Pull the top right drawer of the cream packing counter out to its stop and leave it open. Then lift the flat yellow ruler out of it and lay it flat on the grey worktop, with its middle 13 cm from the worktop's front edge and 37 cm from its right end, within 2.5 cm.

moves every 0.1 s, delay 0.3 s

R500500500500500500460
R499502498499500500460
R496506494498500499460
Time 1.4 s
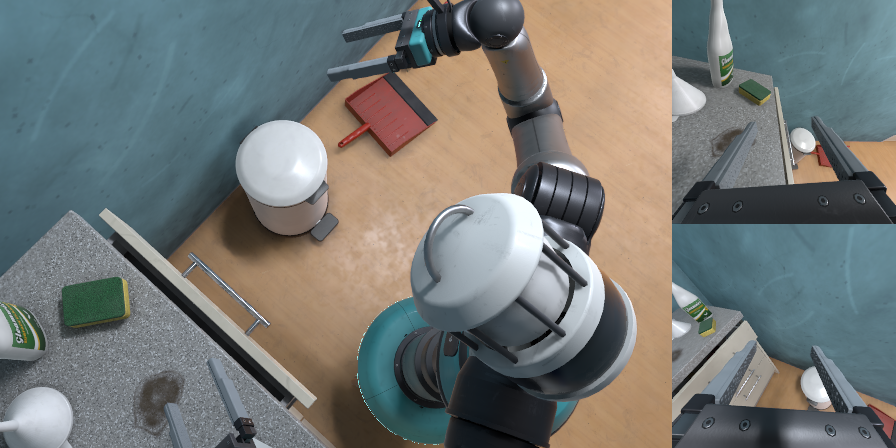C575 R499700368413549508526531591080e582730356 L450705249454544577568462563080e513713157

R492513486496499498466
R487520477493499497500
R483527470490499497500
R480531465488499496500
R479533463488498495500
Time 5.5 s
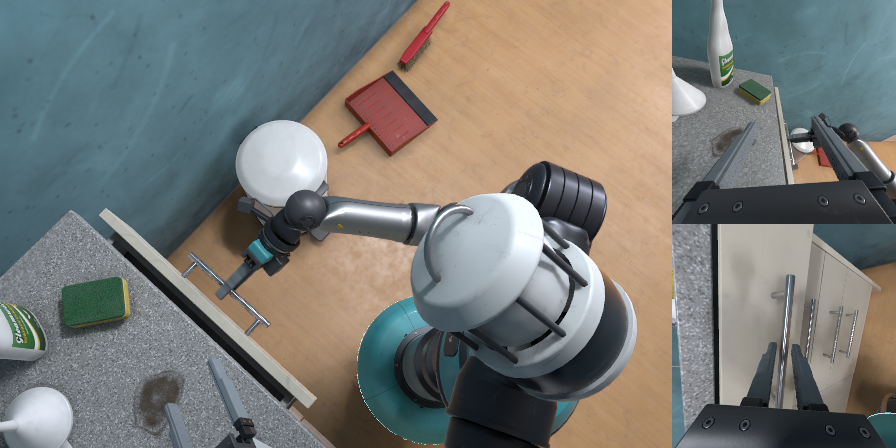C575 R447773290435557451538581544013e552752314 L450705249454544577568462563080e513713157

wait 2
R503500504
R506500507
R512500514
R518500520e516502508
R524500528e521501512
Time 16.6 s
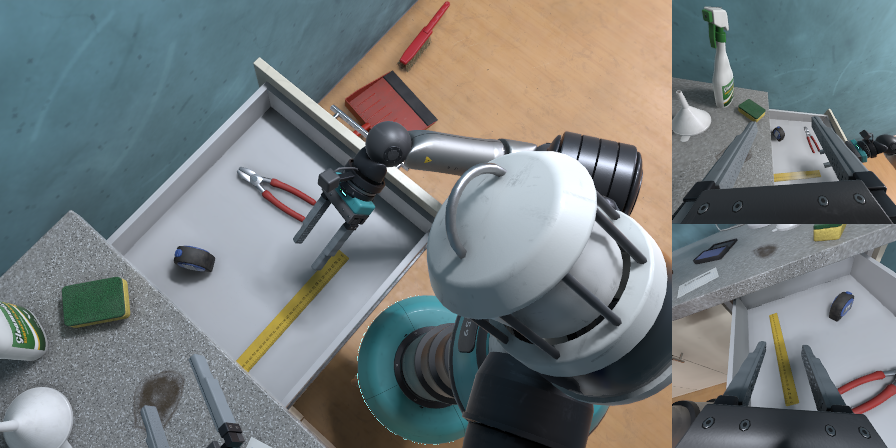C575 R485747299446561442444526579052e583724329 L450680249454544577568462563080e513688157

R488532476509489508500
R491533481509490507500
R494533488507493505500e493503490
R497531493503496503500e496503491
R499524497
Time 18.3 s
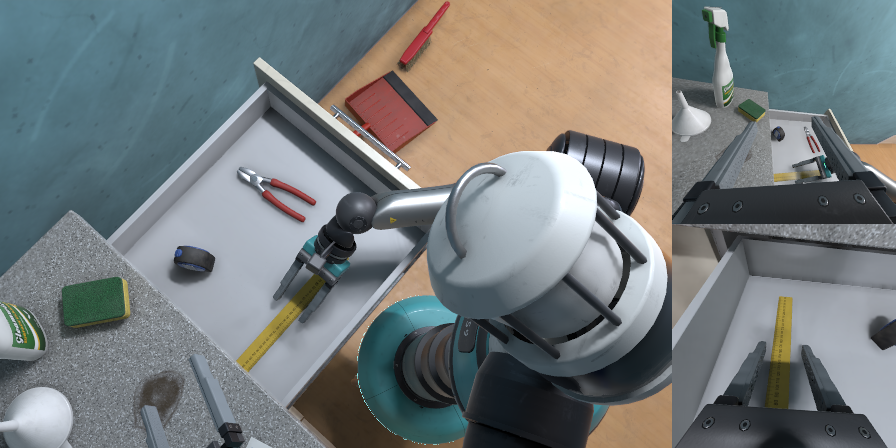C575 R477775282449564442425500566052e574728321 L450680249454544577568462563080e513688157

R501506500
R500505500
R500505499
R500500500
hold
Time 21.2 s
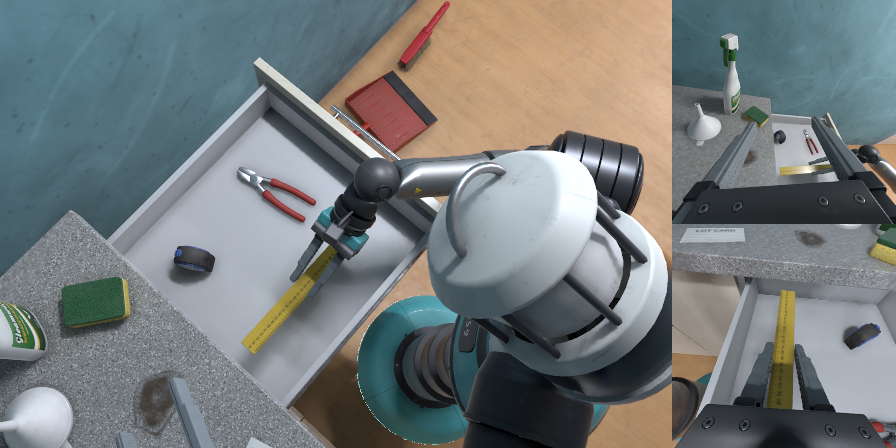C575 R484747289450565443425500566030e579723332 L448666242454544577568462563080e510681155

R474477474e457505488
R468489467500499501500e456504480
R466497464e459503476
R465500463e462501474
R465502463e465498473
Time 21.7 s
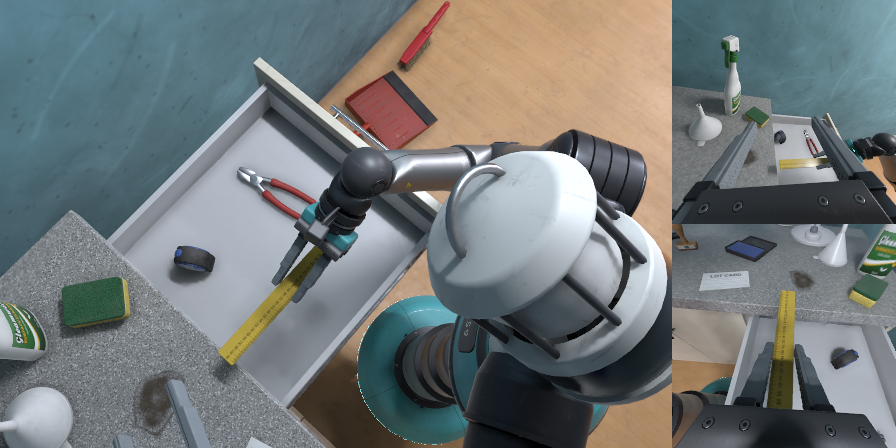C575 R475728280450565442425500566030e559725328 L448666242454544577568462563080e510681155

R465502463e466496473
R465503464e468493473
R465503464e469491472
R465502463e470488472
R465503463e470485475
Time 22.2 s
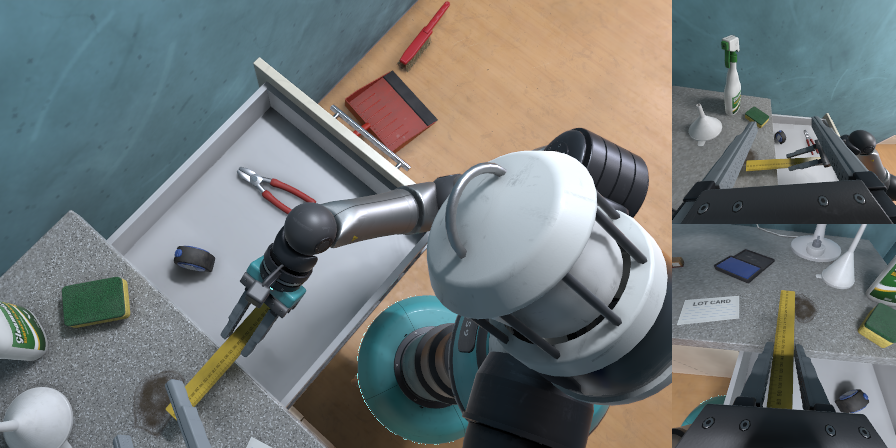C575 R457729260450564442424500565030e540723313 L448666242454544577568462563080e510681155

R465504464e468480485
R467506466e467476494
R473513474e473479499
R481519482e482484500
R490518492e491492502
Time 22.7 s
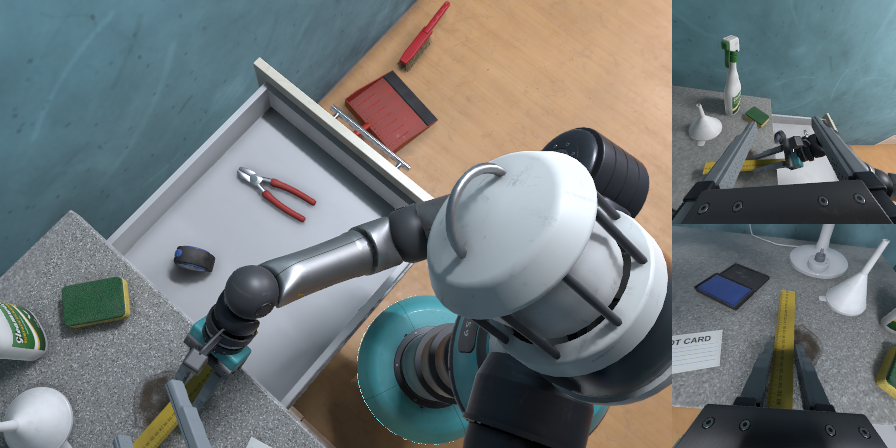C575 R438731239450564442424500565030e522714303 L448666242454544577568462563080e510681155

R496513498e497497503
R499508501500500500500e499500503
hold
hold
hold
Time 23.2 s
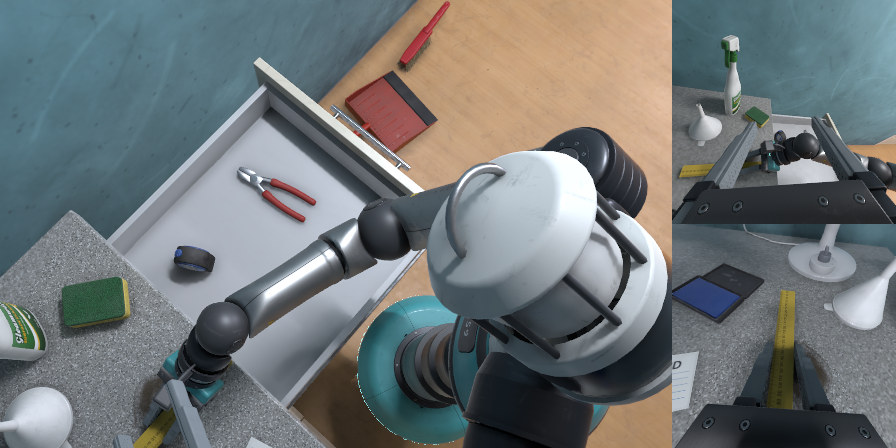C575 R431738232450564442424500565030e517709303 L448666242454544577568462563080e510681155

hold
R500502501
R500505501
R500506500
R500506500
R500506500
R500506500
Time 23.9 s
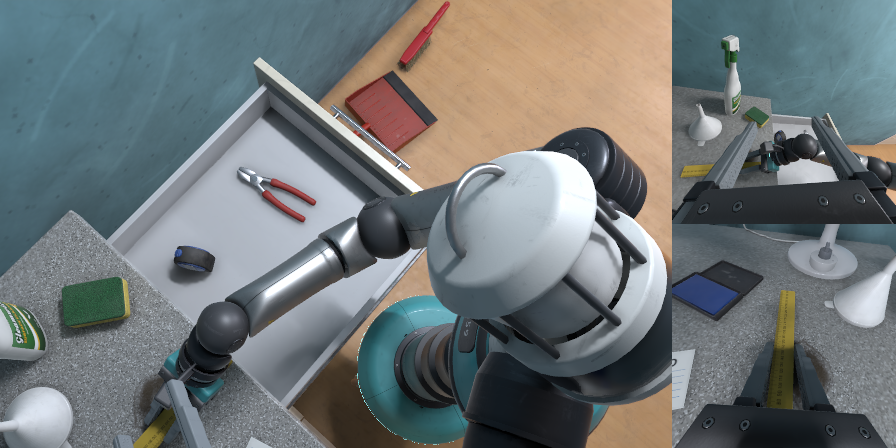C575 R431740232450564442424500565030e517709303 L448666242454544577568462563080e510681155

R500500500
hold
hold
hold
hold
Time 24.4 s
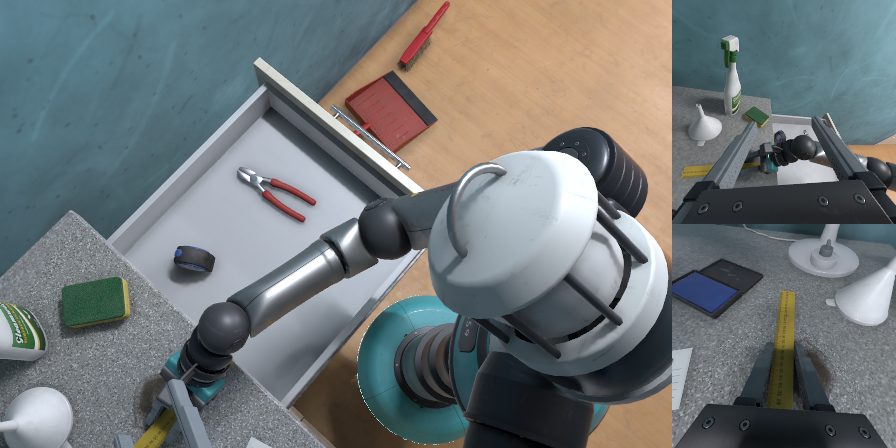C575 R431741232450564442424500565030e517710303 L448666242454544577568462563080e510681155

hold
R500500501500500500518
hold
R500500500
hold
R500499500
R500494500
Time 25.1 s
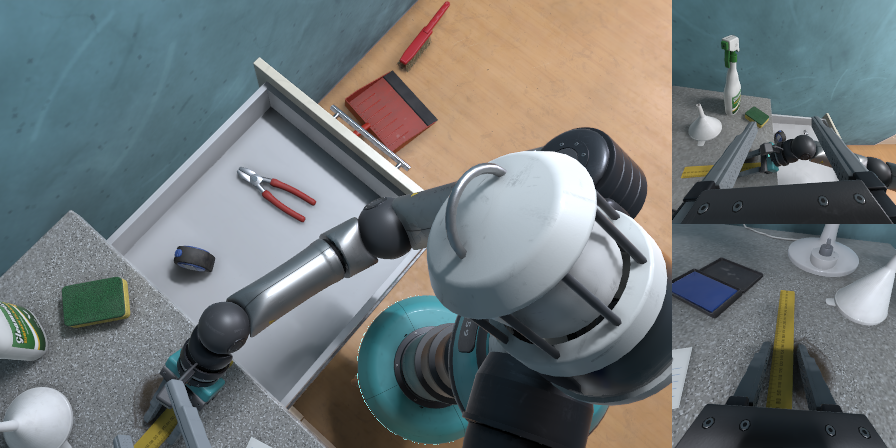C575 R431741232450564442424500565047e517710303 L448666242454544577568462563080e510681155

R501487502
R505476507
R510469511
R513466514
R514469515
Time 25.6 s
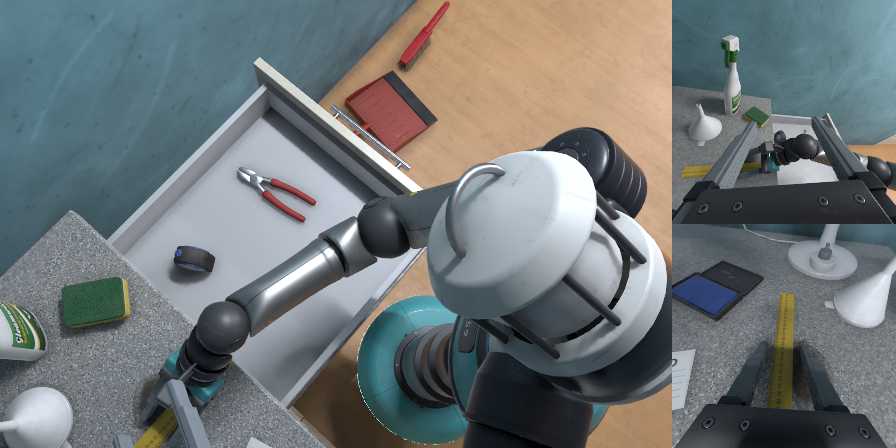C575 R431737233450564442424500565048e517709305 L448666242454544577568462563080e510681155

R510478512
R506487507
R503494502
hold
hold
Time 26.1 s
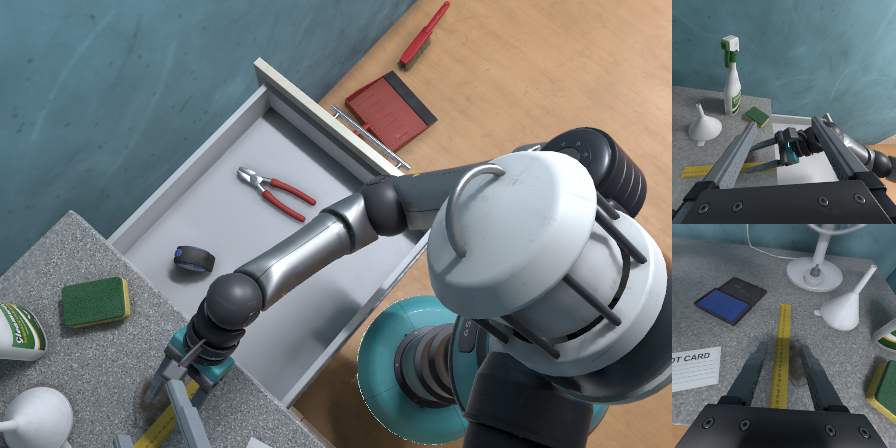C575 R437722240450564442424500565048e517709313 L448666242454544577568462563080e510681155

hold
hold
hold
hold
hold
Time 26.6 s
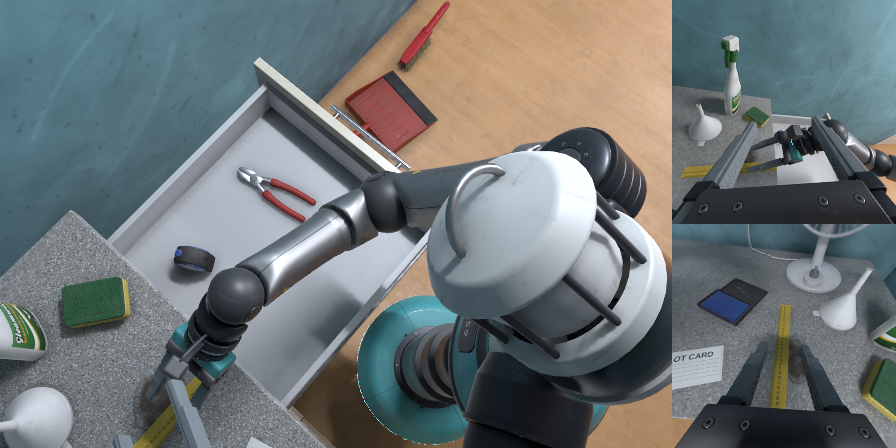C575 R438721240450564442424500565048e517708313 L448666242454544577568462563080e510681155

hold
hold
hold
hold
hold
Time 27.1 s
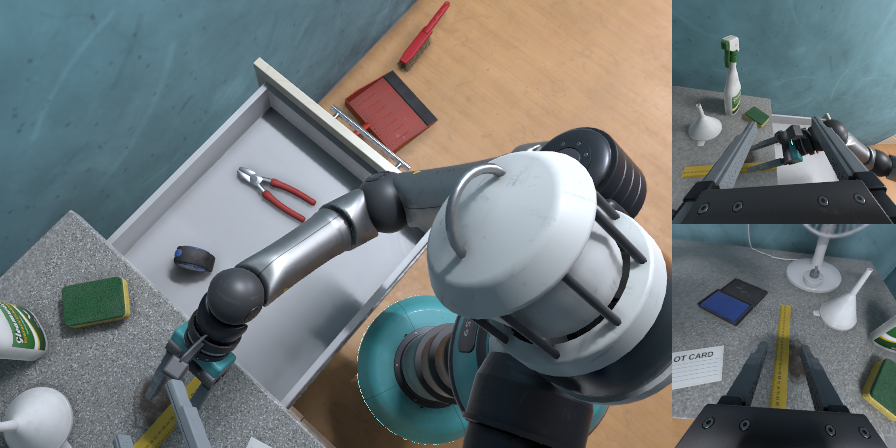C575 R438721240450564442424500565048e517708313 L448666242454544577568462563080e510681155

done
